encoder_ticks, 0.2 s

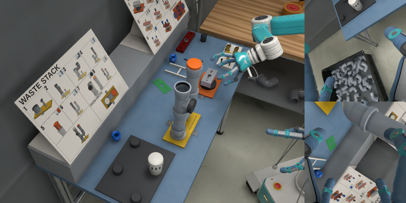R joints 42 52 -34 126 16 -97 91, 535 -301 236, 81 -23 -54, 38 -51 78, 107, tips 0 -61 123, 60 0 123, 0 60 123, -60 0 123. L joints 70 50 -32 101 -113 82 -65, 585 169 365, 61 -37 -71, -52 -86 0, 107, tips 0 61 123, 94 0 110, 0 -60 123, -96 0 109. Torso joints 423. Base. Camera 1090 531 1149, -20 -63 -75, -95 31 0
2526,2634,1661,3482,2230,949,3078,107,0,-61,123,60,0,123,0,60,123,-60,0,123,2849,2613,1679,3194,759,2977,1308,107,0,61,123,94,0,110,0,-60,123,-96,0,109,423,0,0,2048

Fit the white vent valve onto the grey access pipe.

2526,2634,1661,3482,2230,949,3079,108,0,-61,123,60,0,123,0,60,123,-60,0,123,2850,2613,1679,3194,759,2978,1308,108,0,60,123,96,0,108,0,-61,123,-96,0,109,423,0,0,2048
